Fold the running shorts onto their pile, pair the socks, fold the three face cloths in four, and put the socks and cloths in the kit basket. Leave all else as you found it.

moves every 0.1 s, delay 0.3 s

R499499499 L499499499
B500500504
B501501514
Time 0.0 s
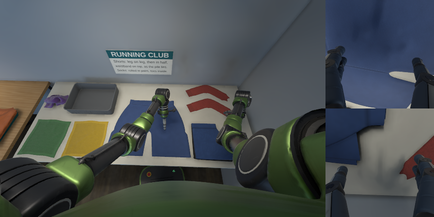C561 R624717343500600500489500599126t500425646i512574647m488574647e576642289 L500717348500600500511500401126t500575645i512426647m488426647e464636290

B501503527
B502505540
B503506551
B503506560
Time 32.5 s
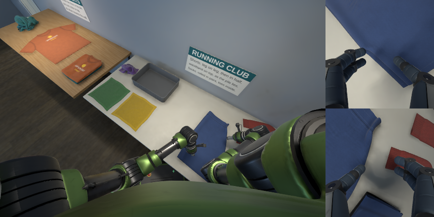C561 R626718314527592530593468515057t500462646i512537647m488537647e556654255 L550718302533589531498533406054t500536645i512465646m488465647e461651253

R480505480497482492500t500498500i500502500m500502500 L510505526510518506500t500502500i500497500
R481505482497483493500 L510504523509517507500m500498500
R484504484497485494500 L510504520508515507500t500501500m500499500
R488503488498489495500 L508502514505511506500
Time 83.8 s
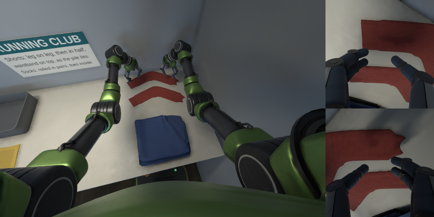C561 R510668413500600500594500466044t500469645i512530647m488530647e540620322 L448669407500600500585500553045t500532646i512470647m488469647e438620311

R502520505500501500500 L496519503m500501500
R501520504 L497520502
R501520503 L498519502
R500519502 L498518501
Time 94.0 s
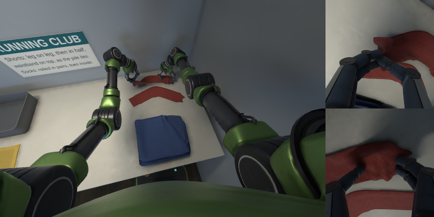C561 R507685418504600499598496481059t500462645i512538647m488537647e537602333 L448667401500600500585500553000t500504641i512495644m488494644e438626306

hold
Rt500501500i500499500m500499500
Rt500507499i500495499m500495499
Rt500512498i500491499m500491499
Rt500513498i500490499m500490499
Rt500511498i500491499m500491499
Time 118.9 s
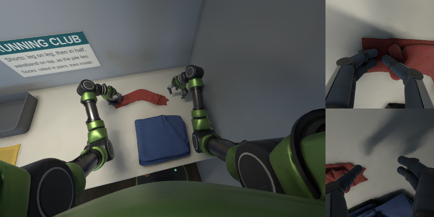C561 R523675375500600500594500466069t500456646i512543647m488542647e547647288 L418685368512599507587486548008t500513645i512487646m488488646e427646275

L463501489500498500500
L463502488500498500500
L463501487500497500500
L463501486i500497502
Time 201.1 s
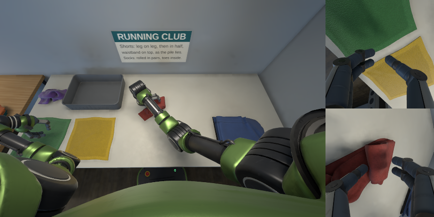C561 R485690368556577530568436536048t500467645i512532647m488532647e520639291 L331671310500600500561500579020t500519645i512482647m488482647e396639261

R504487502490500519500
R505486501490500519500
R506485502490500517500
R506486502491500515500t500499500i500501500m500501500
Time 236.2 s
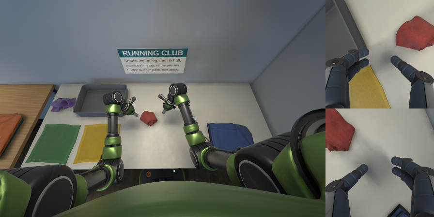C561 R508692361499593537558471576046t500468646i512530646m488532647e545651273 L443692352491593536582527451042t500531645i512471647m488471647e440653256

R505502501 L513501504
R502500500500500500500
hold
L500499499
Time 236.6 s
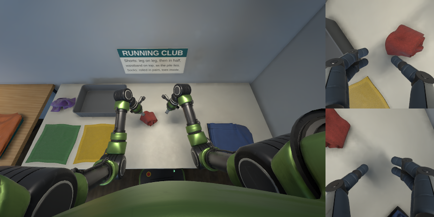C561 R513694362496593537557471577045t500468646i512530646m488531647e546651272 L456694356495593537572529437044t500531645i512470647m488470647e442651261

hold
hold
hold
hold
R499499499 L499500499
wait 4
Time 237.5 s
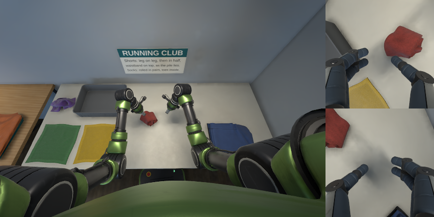C561 R513694362496593537557471577045t500468646i512530646m488531647e546651272 L457694357496593537571529436044t500531645i512470647m488470647e443651262

B499502500
B498509499
B497517497
B495526496
L496499498500500499500 B494534496
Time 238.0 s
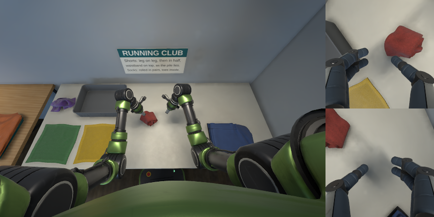C561 R513694362496593537557472577045t500468646i512530646m488531647e546651272 L457694357496593537571529436044t500531645i512470647m488470647e442651262

B492541495
B491547494
B490552493
B489557493
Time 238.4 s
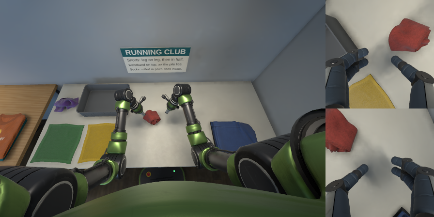C561 R512694362496593537557472577045t500468646i512530646m488531647e544651272 L456694356495593537571529436044t500531645i512470647m488470647e441651261

B488561492
B488564492
B488567492
B487568492
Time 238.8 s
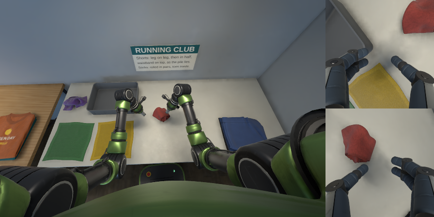C561 R513694362496593537557472577045t500468646i512530646m488531647e545651272 L457694356496593537571529436044t500531645i512470647m488470647e442651262

B487568491
B488566491
B488564492
B488561492
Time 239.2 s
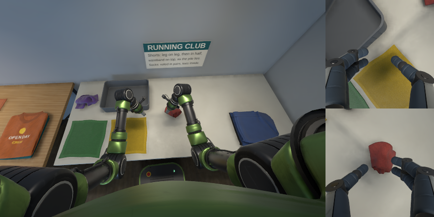C561 R513694362496593537557472577045t500468646i512530646m488531647e546651272 L457694357496593537571529436044t500531645i512470647m488470647e442651262

B489558492
B490553493
B491547494
B492540495
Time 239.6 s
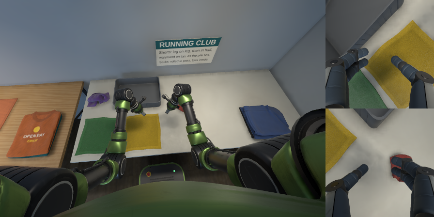C561 R513694362496593537557471577045t500468646i512530646m488531647e546651272 L457694357496593537571529436044t500531645i512470647m488470647e443651262

B494534496
R503500500500500501500 B495526497
B496518497
B498510499
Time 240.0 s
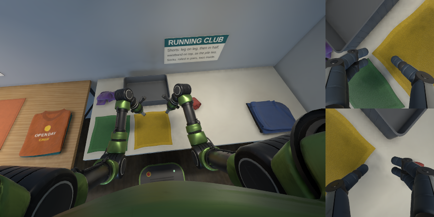C561 R514694363496593537557471577045t500468646i512530646m488531647e547651273 L458694357496593537571529436044t500531645i512470647m488470647e444651262

hold
hold
hold
hold
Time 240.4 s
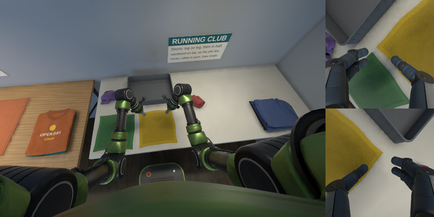C561 R514694363496593537557472577045t500468646i512530646m488531647e547651273 L458694357496593537571529436044t500531645i512470647m488470647e444651262

hold
hold
R498505500498500499500 L499506499498500500500
R498513502495501499500t500501500m500499500 L500513501495499500500t500499500i500501500m500501500
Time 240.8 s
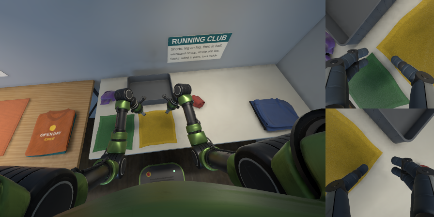C561 R513694362495593537557472577045t500468646i512530646m488531647e545651272 L457694357496593537571529436044t500531645i512470647m488470647e442651262

R497522505492501499500i500499501 L501522503492498499500
R496528506490502499500i500500501 L501528504490498499500m500502500
R496532506489502498500i500499500m500499500 L501532503489498499500m500501500
R496533505489501498500 L500533503489498499500
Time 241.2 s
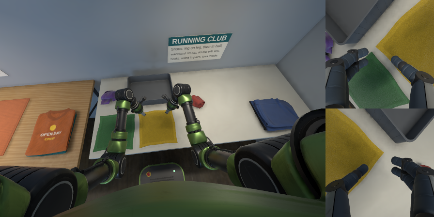C561 R513696363496594535557473578045t500468646i512530646m488531647e546651274 L457696357496594535571527435044t500531645i512470647m488470647e443651263

R496532504489501498500 L500533503489498499500
R497532504490501499500 L500533503490499499500
R498532504491501499500 L500533503491499499500
R499533505491500499500 L500533503491500499500
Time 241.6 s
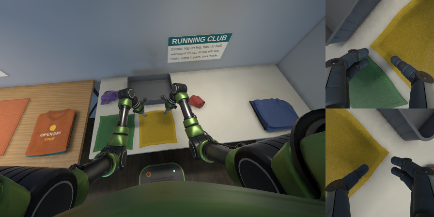C561 R511707365499597522558482579044t500469646i512530647m488530647e543648282 L457707358496597522573518434043t500531645i512470647m488471647e443649270

R500530504492500499500 L500530503492500499500
R500526503493500499500 L499526503493500499500
R500521502 L499521502495500499500
R500515501497500500500 L499515501497500500500
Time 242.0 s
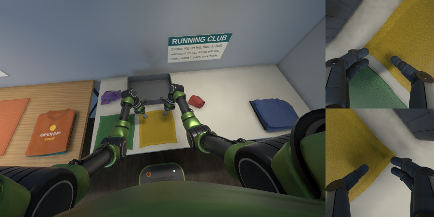C561 R510720366501599510559491580043t500469646i512529647m488530647e541644293 L457720359497599510574509434043t500531645i512470647m488471647e443644281

R500508499 L500508499
R500502499499500500500
L500502498500500500500
L500502499m500499499
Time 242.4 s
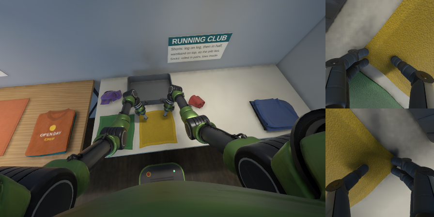C561 R510728367501600503559497581043t500469646i512529647m488530647e539638302 L457728360498600502574503433043t500531645i512470647m488471647e443639290

hold
Li500500499
Rt500503500i500497500m500497500 Li500501499
R500502498t500508498i500494499m500493498 Lt500492498i500507498m500506499
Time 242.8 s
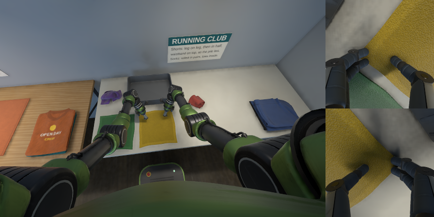C561 R510729368501600502559498581043t500470645i512529646m488529647e538636305 L457729361498600502574503433042t500530645i512471647m488471647e443638292

R500502497t500517495i500487497m500486496 L501502498t500482495i500514497m500514497
Rt500527489i500479493m500479493 Lt500472489i500522494m500522494
R500500497t500529487i500478492m500478492 L501501497t500471487i500524492m500524492
R499499497t500518492i500484495m500484495 L501499497t500481492i500517495m500517495
R498499496t500504501i500494500m500494500 L502499497t500492499i500509499m500509499
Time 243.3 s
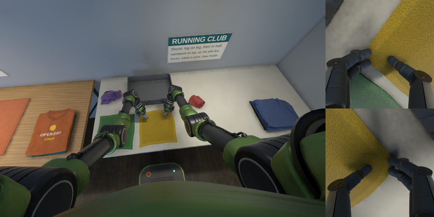C561 R510729367501600502559498581024t500480643i512521645m488520644e538636304 L457729360498600502574502433024t500520643i512479644m488479644e443638292

Rt500479511i500514507m500515507 L502499497t500497501i500505500m500504500
R499499497t500482510i500513506m500513506 L502499497t500500502i500503500m500502501
R499499498t500485507 L502500497t500502503i500502501m500500501
R499500497t500494503i500505502m500504502
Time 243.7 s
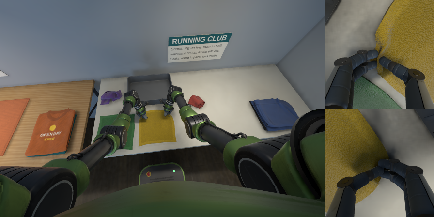C561 R510729366502600502559497581000t500498637i512506641m488506641e538637303 L458729359498600502574503433001t500507639i512489643m488489643e443639290

Rt500502500i500499500m500497500 L502500498m500501500
R499502496t500509496i500493498m500492497 L502501497t500499501i500503500m500502500
Rt500519491i500485495m500484494 L502501497t500497499i500505499m500504499
R499501496t500525486i500479491m500479491 L502501497t500495498i500506498m500506498
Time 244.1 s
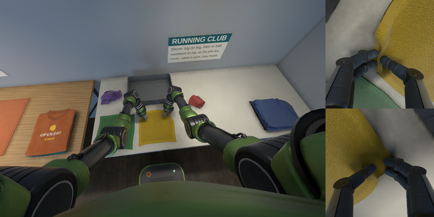C561 R509729366501600502559497581015t500484644i512516645m488517646e538638303 L458729359498600502574503433003t500509642i512489645m488489644e443639290

R499500497t500520488i500482492m500482492 Lt500489495i500512496m500511496
R499500497t500516491i500482492m500486494 L502501497t500486493i500514494m500513495
R499500497 L502501497t500478487i500520490m500520491
R499500497t500516491i500481491m500487494 L502501497t500477486i500521489m500520490
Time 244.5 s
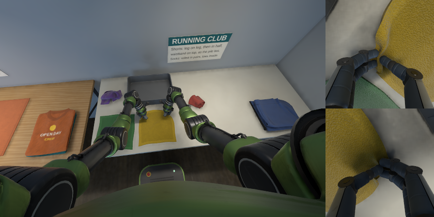C561 R509729366501600502559497581000t500498638i512508643m488504641e538638302 L459729359498600502574503433001t500508642i512490645m488489645e444639289

R499500497 L502501497m500520490
R499501497t500517490m500487493 L502501497
Ri500480490m500486493
hold
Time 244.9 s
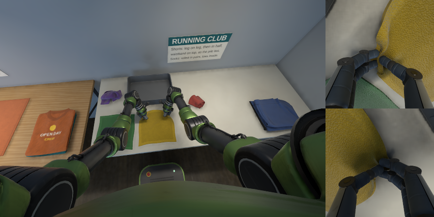C561 R508729365501600502559497581000t500498639i512507644m488502642e538638301 L459729358498600502574503433000t500507642i512491645m488491644e444640289

hold
R500497498501500500500 L500498498501500500500
R500494497502500501500t500518489 L500494497502500499500
R500489495504500502500 L500489495504500499500t500477486
R501485494506500502500i500480489m500486492 L501484494506500499500
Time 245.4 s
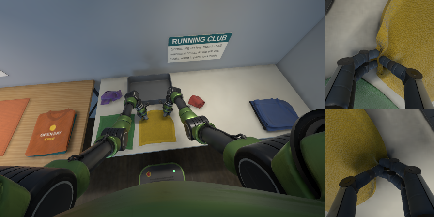C561 R508729365501600502559497581000t500499639i512507644m488502642e538639301 L460729358498600502574503433000t500507642i512491645m488491644e444640289

R501482493508500502500 L501482493508500500500
R501482492509500502500 L501482492509500500500
R501483491510500502500 L501483491510500500500
R501484491511500502500 L501484491511500501500
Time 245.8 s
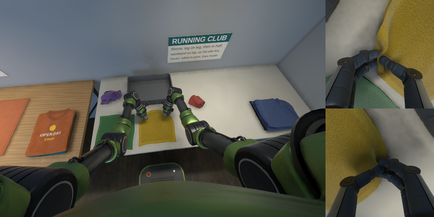C561 R508726364500600507559495581000t500500639i512507644m488502642e540642294 L460726357499600506574505433000t500507642i512491645m488491644e443643282

R501486491511500501500 L501486491511500501500
R501487491510500501500 L501488491510500502500
R501490492509500500500 L501490492509500501500
R501492494507500500500 L501492494507500501500
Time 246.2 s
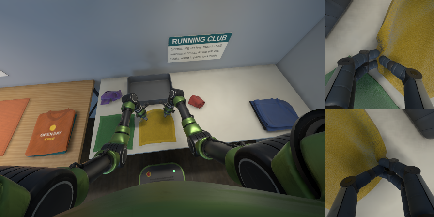C561 R508721362498599517559488580000t500500639i512507644m488502642e543648283 L460721355499599517574512434000t500507642i512491645m488491644e443649271

R501495496 L500495496
hold
hold
hold
